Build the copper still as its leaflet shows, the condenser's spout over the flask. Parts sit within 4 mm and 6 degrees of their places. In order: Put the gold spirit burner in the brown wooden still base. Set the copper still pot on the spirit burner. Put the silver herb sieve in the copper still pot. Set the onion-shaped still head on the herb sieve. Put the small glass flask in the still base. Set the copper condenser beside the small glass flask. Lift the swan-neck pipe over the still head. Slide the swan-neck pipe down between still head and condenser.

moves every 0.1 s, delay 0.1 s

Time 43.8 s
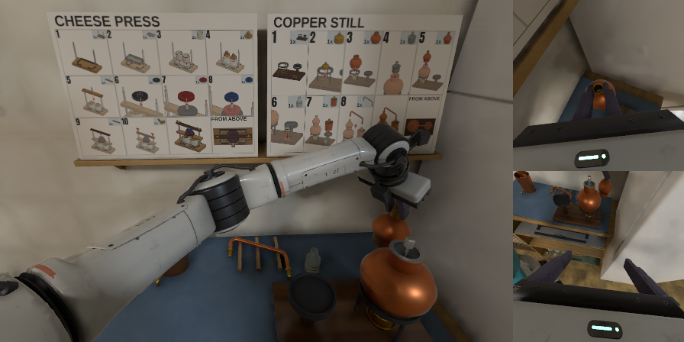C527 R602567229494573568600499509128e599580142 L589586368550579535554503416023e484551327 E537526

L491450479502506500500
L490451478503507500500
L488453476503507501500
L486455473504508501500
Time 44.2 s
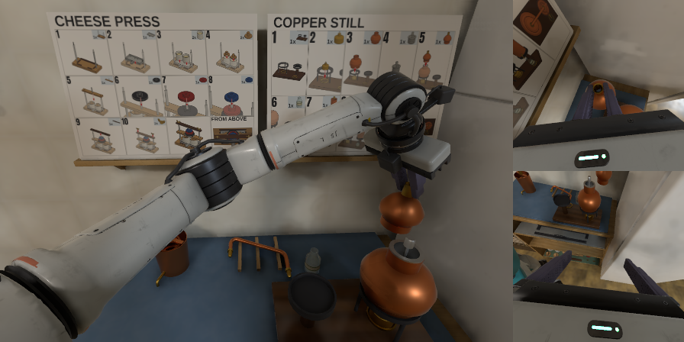C527 R602567229494573568600499509128e599580142 L585564359552579533546507412023e481541329 E537526

L485458469505510501500
L484467464505511501500
L484478459504511502500
L486491457504510502500
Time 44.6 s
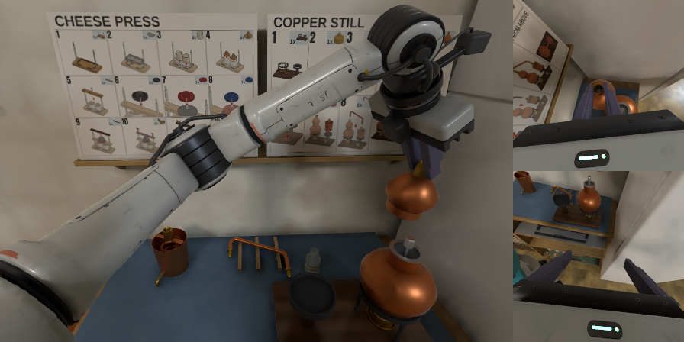C527 R602567229494573568600499509128e599580142 L578547345555577531533514407023e477534330 E537526

L488502459503509501500e496506502
L491513469502506500500
L495519481501504500500
L498522490
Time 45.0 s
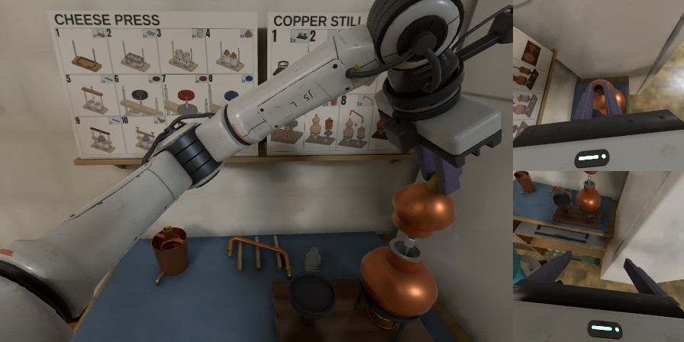C527 R602566229494573568600499509128e599580142 L573546329558576529522520404023e474535331 E537526

L500521496
L501512499
L500504499
hold
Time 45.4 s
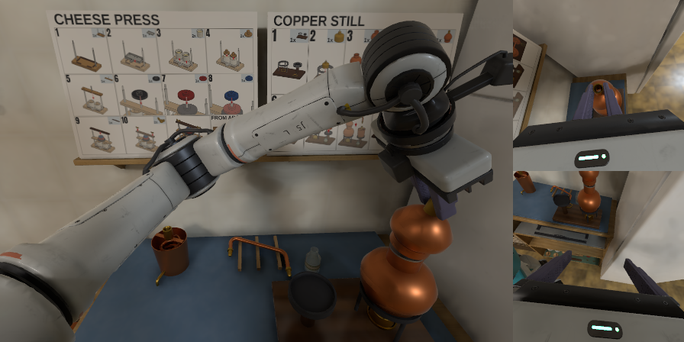C527 R602566229494573568600499509128e599580142 L573554326558577528520520404023e473539332 E537526

hold
hold
L500501500
L500503500
L500505500
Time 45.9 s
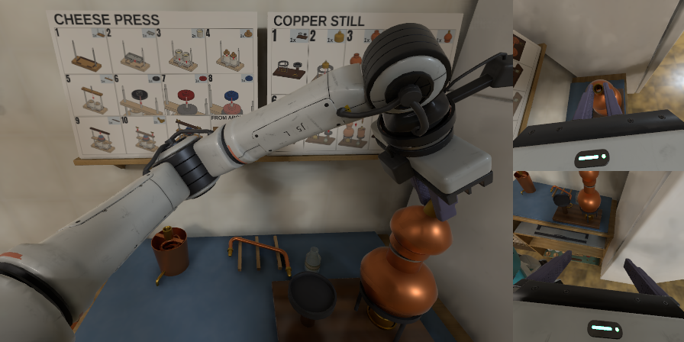C527 R602566229494573568600499509128e599580142 L573555326558577527520519404023e473540332 E537526

L500505500
L500505501
L500504502
L500503503499500500500
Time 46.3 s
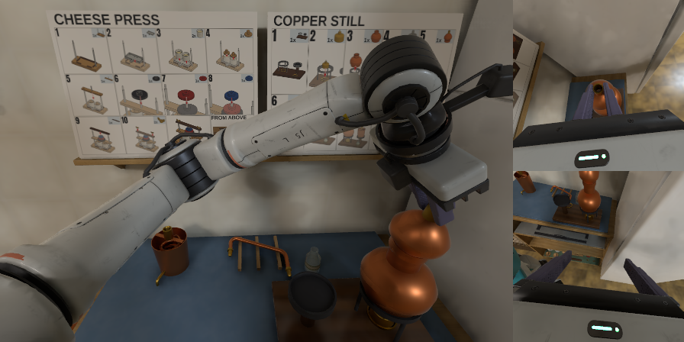C527 R602566229494573568600499509128e599580142 L573557326558577528520520404023e472541332 E537526

L499502504497500500500
L499501505496500500500
L500501505496500500500
L500501504496499500500
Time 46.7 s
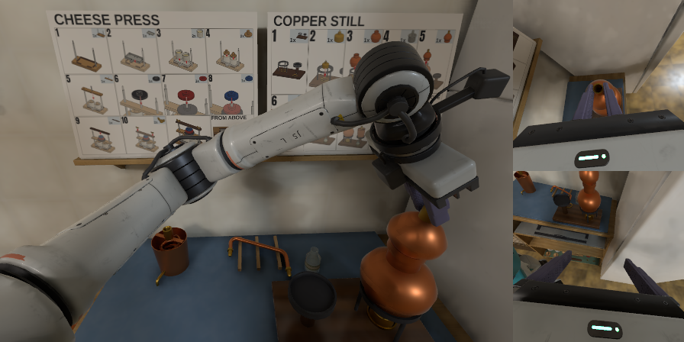C527 R602566229494573568600499509128e599580142 L573558328558578524519515403023e471542333 E537526

L500502504496499500500
L499502504496500499500
L499502504496500499500
L499501504495500500500
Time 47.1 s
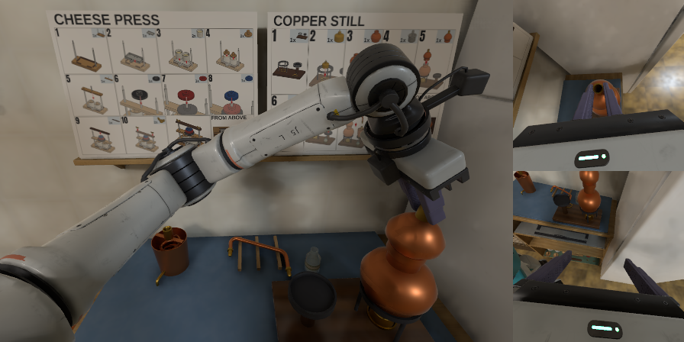C527 R602566229494573568600499509128e599580142 L573560329558579518520508402023e470544333 E537526

L500502504495500500500
L500503503497500500500
L500503501
L500502500
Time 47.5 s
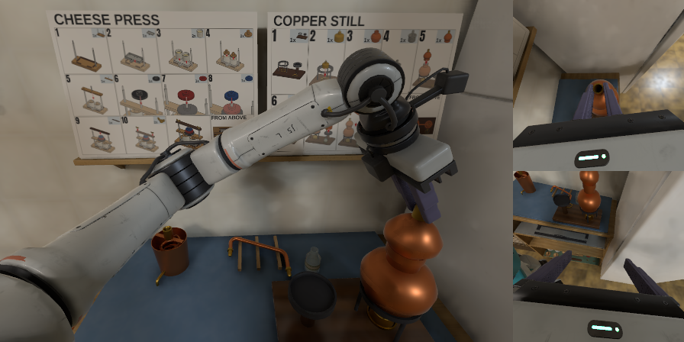C527 R602566229494573568600499509128e599580142 L573561331558580513520501402023e469545333 E537526

L500501500500500500525
L500501500499500500500
hold
hold
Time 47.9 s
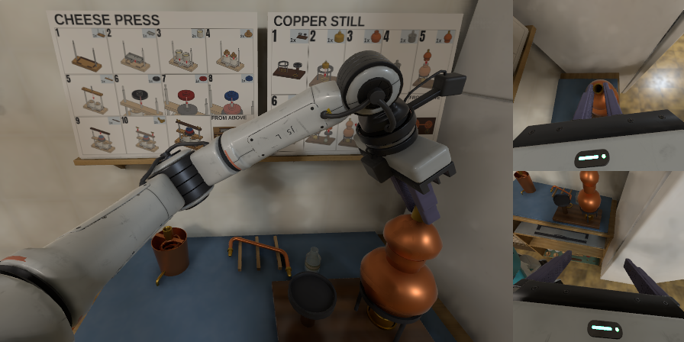C527 R602566229494573568600499509128e599580142 L573561331559580512520500402023e469546333 E537526

hold
hold
hold
hold
L493491499
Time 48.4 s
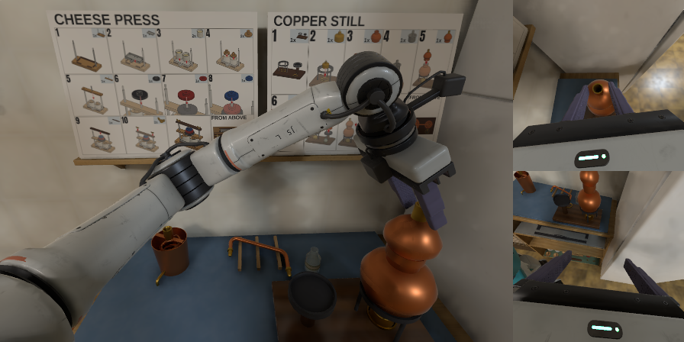C527 R602566229494573568600499509128e599580142 L573561331559580512520500402048e469546333 E537526

L486482497
L481475496
L479475497500499500503
L481483500500498501500
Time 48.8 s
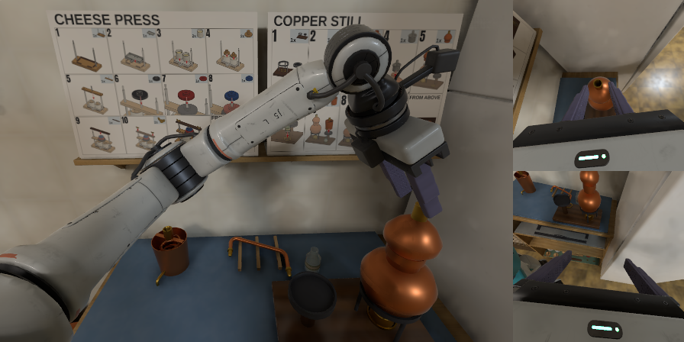C527 R602566229494573568600499509128e599580142 L566553330559580512520500402048e467543334 E537526

L483494504500496502500
L483507509499494503500
L480519514499493503500
L477529520498493503500
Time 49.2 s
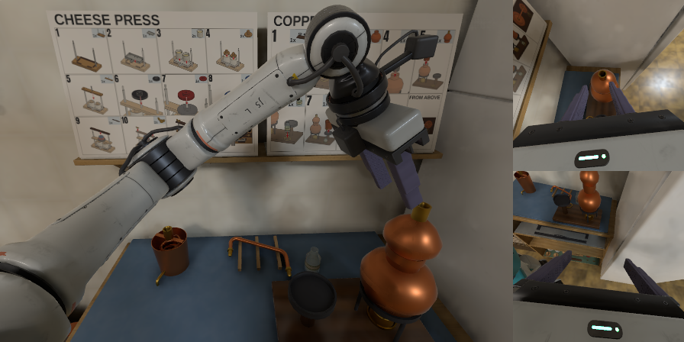C527 R602566229494573568600499509128e599580142 L558552333555582516527501404051e462540335 E537526

L475535523496492504500
L476540524497492504500
L479542524498493503500
L483543523498494503500
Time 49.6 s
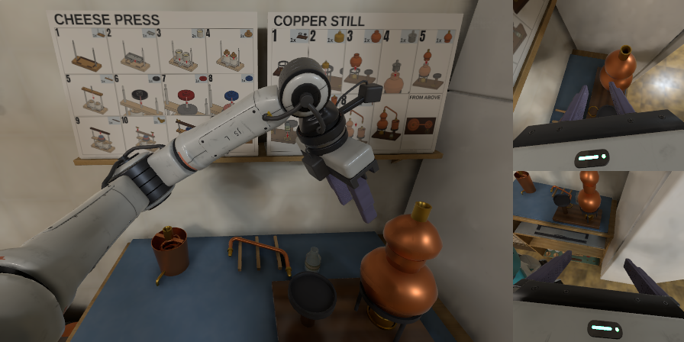C527 R602566229494573568600499509128e599580142 L548569342549585519538498408051e451548336 E537526

L485543523499495503500
L487544523499496503500
L488545523499496502500
L489546523500496502500
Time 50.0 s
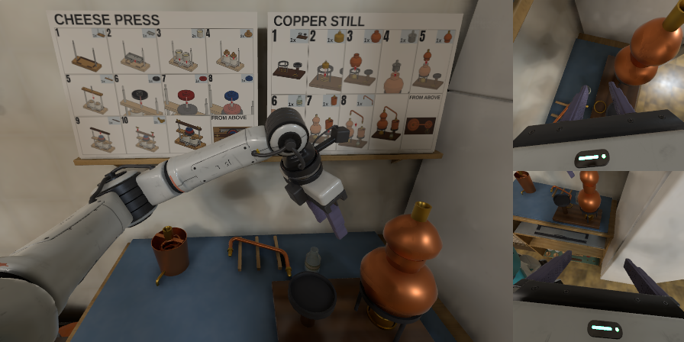C527 R602566229494573568600499509128e599580142 L542588352544587520545498411051e443556335 E537526

L490545523500497502500
L491542522500497502500
L492539519501497502500
L494531515501498502500
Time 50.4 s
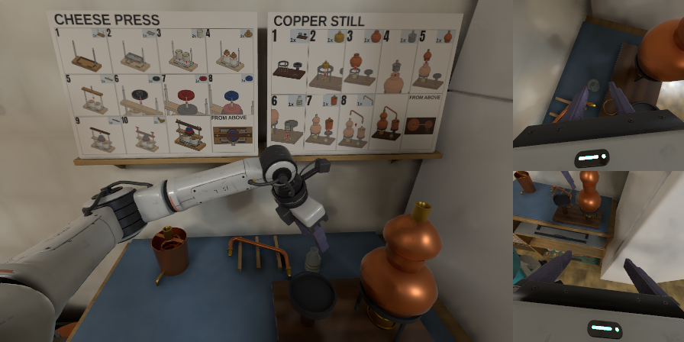C527 R602566229494573568600499509128e599580142 L537607362541589522549499413051e438563333 E537526

L496522511
L498512506500499500500
hold
hold
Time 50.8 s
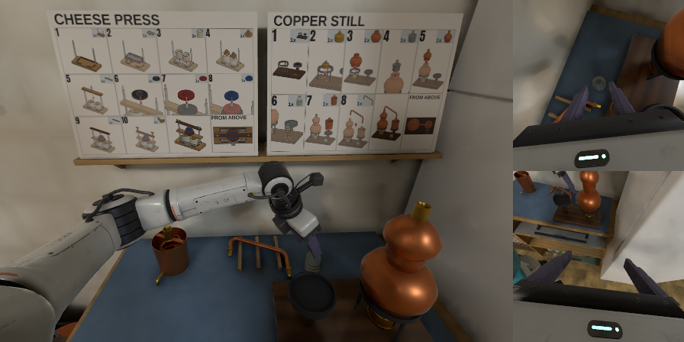C527 R602566229494573568600499509128e599580142 L536616366539589523551500414051e437566332 E537526

hold
L504509502
L508517503
L509519503
L507515504
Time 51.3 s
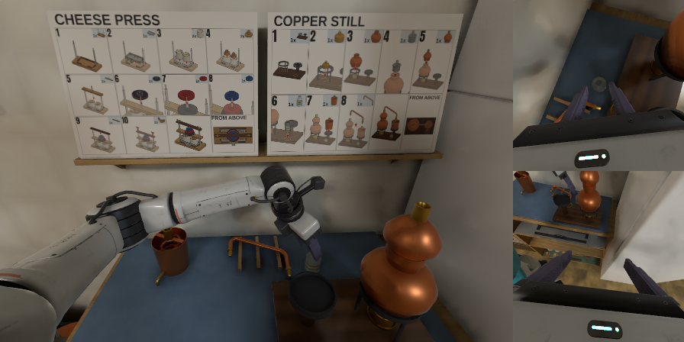C527 R602566229494573568600499509128e599580142 L537619367539589523551500414051e439568331 E537526

L504509502
hold
hold
L499500500500500500460
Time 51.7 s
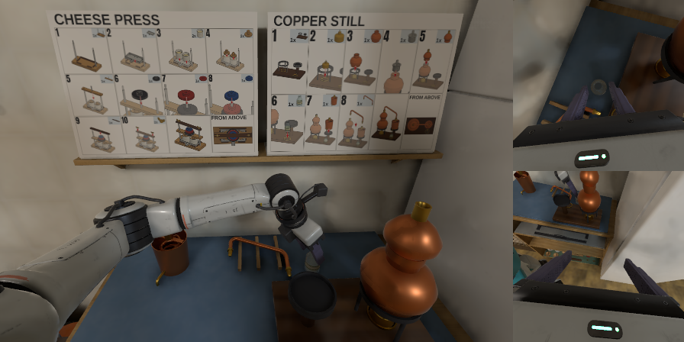C527 R602566229494573568600499509128e599580142 L539623368539589523551500414051e441569331 E537526

L499500500500500500460
L500500500500500500460
hold
L500500500500500500460
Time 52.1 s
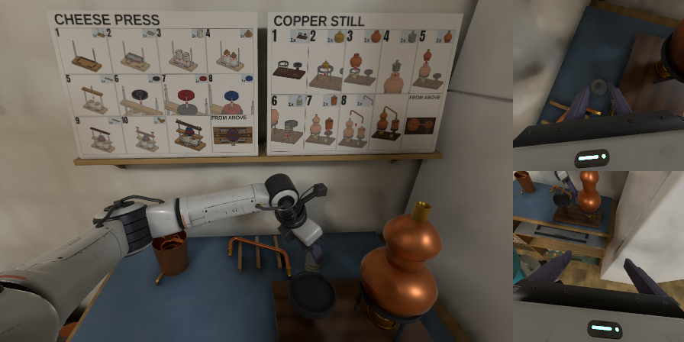C527 R602566229494573568600499509128e599580142 L539624368539589523551500414034e441569331 E537526

L500500500500500500476
hold
hold
L500488500
L500475499500501500500
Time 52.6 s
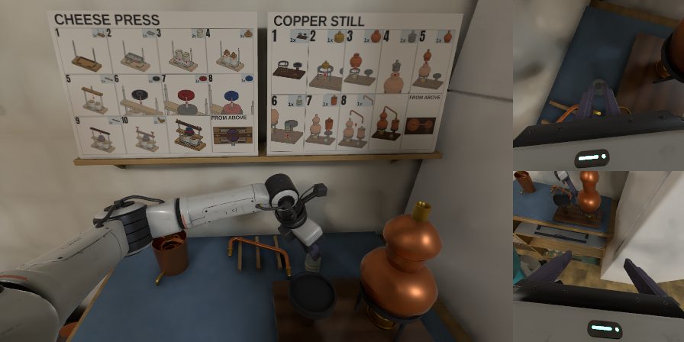C527 R602566229494573568600499509128e599580142 L539623368539589523551500414021e441569331 E537526

L499467495500505500500
L498467491500509501500
L495469488500513500500
L492475484500517500500
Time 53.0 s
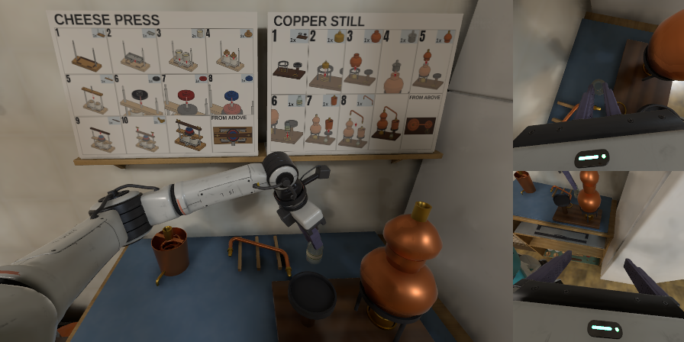C527 R602566229494573568600499509128e599580142 L538609365541589519542500409021e440565332 E537526

L487484484500519500500
L483492486499519500500
L481499488499519500500
L481504489500519500500
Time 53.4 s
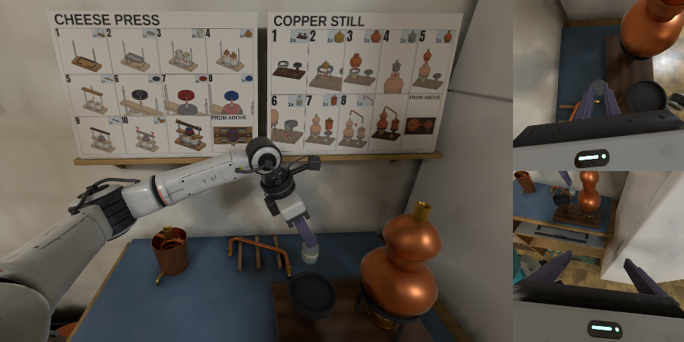C527 R602566229494573568600499509128e599580142 L532603359545589507515500401021e433562332 E537526

L486509489500518501500
L491511489500518501500
L495515488500515500500
L498516488500511500500
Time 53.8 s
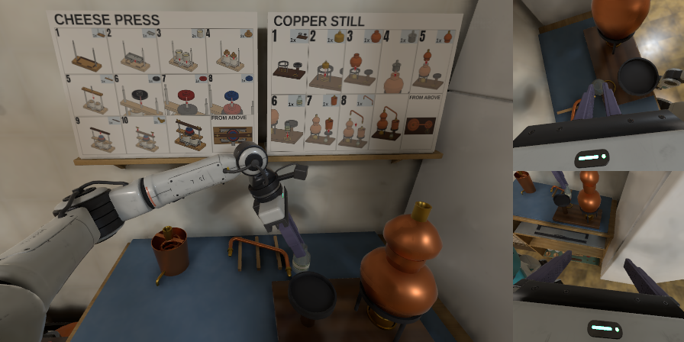C527 R602566229494573568600499509128e599580142 L527607354545589495488500401021e428562331 E537526

L500516486500507500500
L500515486
L500510491500501500500
hold
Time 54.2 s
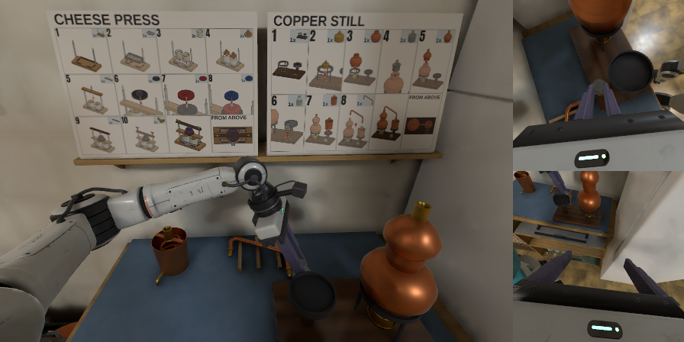C527 R602566229494573568600499509128e599580142 L527614348544589491479500402021e427565329 E537526

hold
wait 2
L500501499
L500503499499500500500
L500505500
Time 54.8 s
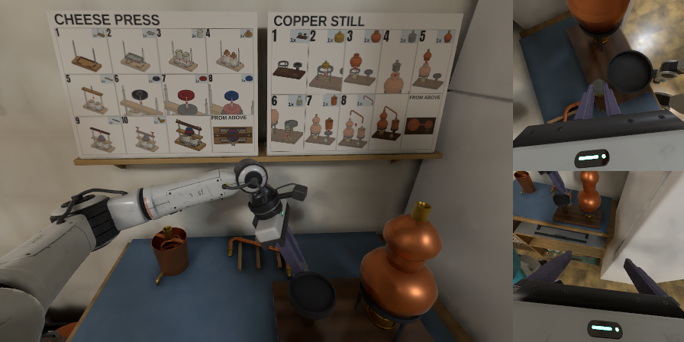C527 R602566229494573568600499509128e599580142 L527615347544589491479500402021e426565329 E537526

L500505500
L500504500
L500504500
L500504500
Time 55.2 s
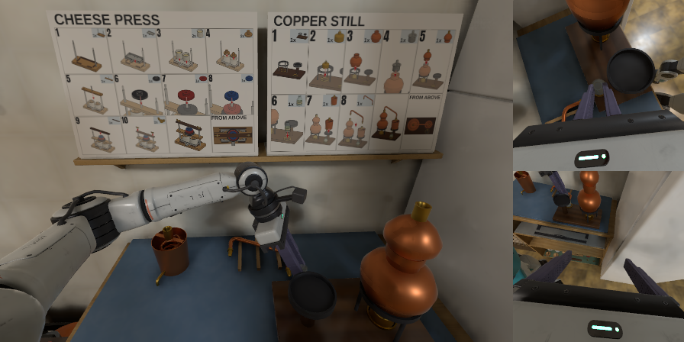C527 R602566229494573568600499509128e599580142 L527617347544589490479499402021e427566329 E537526

L500504499
hold
L500501500500500499511
hold
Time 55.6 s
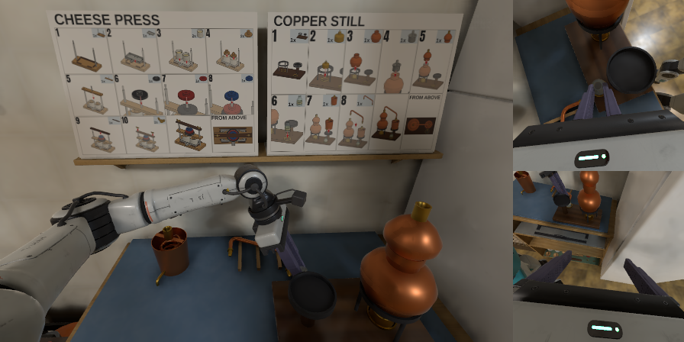C527 R602566229494573568600499509128e599580142 L527618347545589490479500402021e426566329 E537526

hold
hold
hold
hold
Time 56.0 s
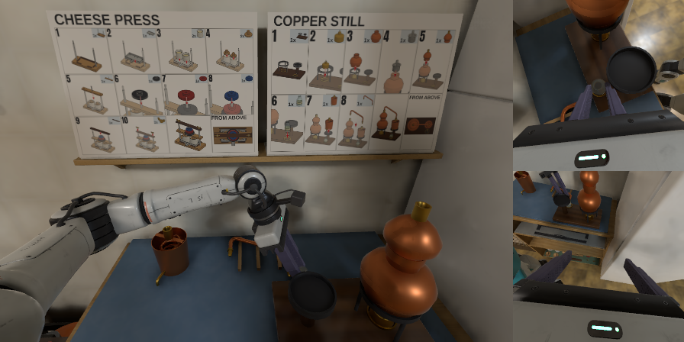C527 R602566229494573568600499509128e599580142 L527618347545589490479500402032e426566329 E537526

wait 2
L495489501
L489478502
L485470504500498500500
L483469504500496501520
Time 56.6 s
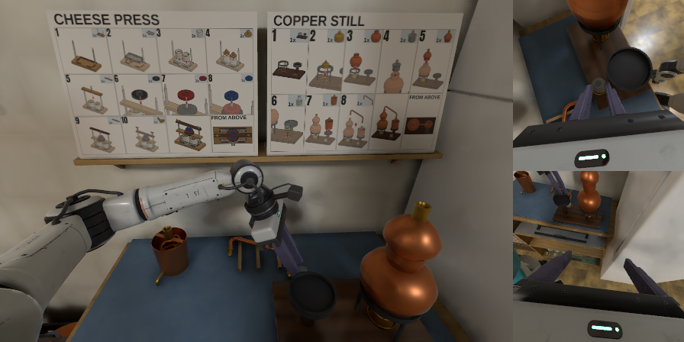C527 R602566229494573568600499509128e599580142 L524613348545589490479500402032e424564329 E537526

L481473505500493501500
L481479505500489500500
L480484505501485500500
L480486505501482500500
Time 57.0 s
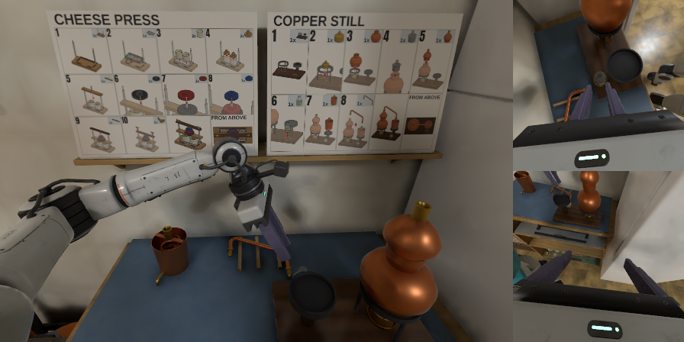C527 R602566229494573568600499509128e599580142 L516602350546589495490500401032e417559327 E537526

L480488505500481499500
L480490506500482500500
L480492506501482500500
L480493506501482500500
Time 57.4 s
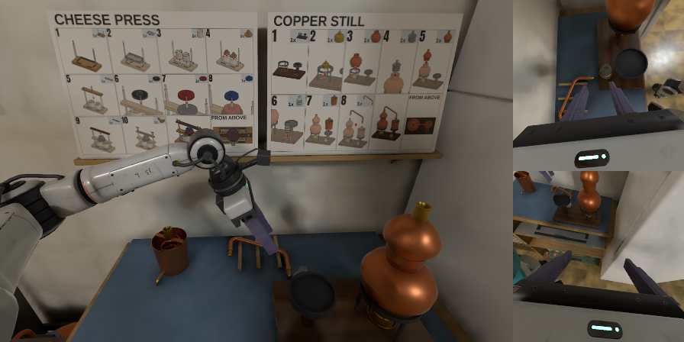C527 R602566229494573568600499509128e599580142 L507596352545589509518501402052e408554323 E537526

L480494505500482499500
L480496506500481499500
L480497506501481500500
L481497506501482500500
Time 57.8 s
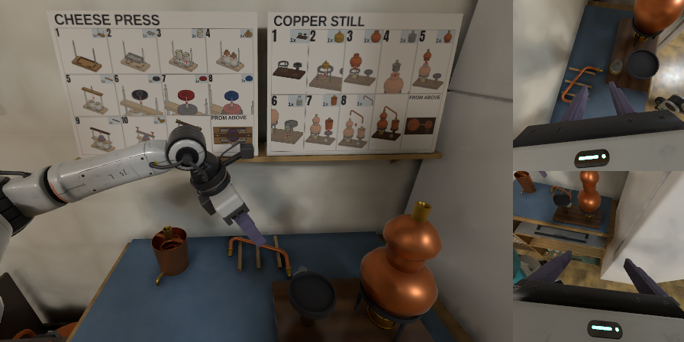C527 R602566229494573568600499509128e599580142 L499594355542588522545501411052e400550318 E537526

L481498505501482500500
L480499505501482500500
L480500505501482499500
L481501505501481499500
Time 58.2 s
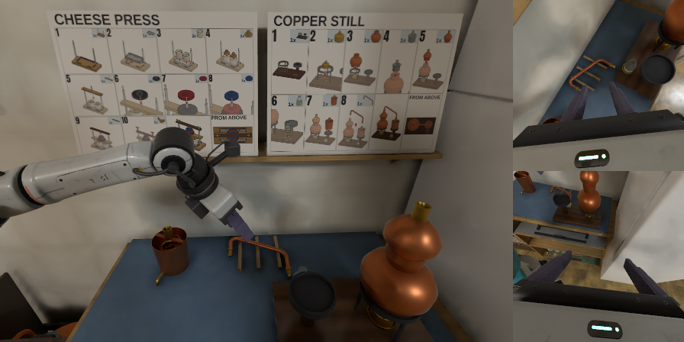C527 R602566229494573568600499509128e599580142 L490593357534588535568503427052e396547314 E537526

L481502505501481500500
L481502505501482500500
L480502505501482499500
L479502505501482499500
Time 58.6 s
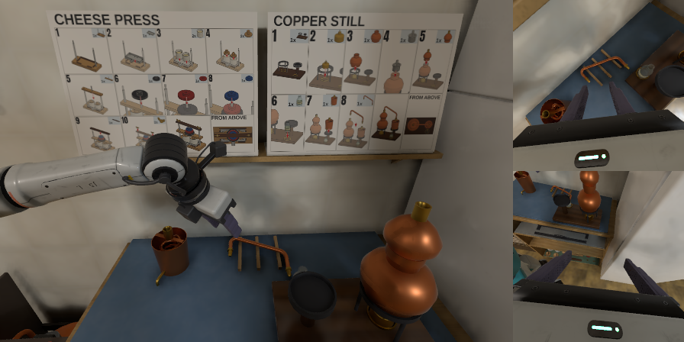C527 R602566229494573568600499509128e599580142 L481593359523587544586503449052e393546312 E537526

L479502505501481500500
L479503505500481500500
L478503505500482500500
L477503505501482500500
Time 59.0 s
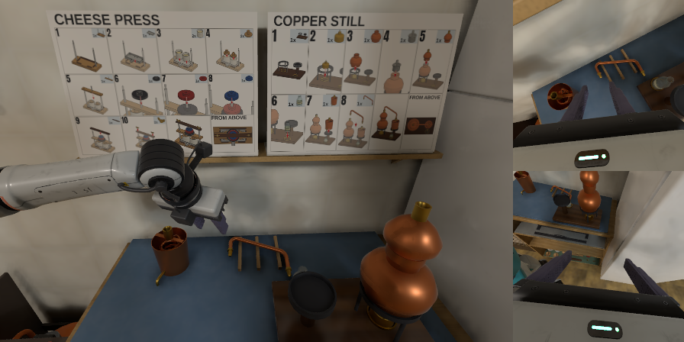C527 R602566229494573568600499509128e599580142 L472594361511586550597502475052e392545311 E537526

L477503505501481499500
L477503505501481499500
L476503505501482500500
L475504505500482500500
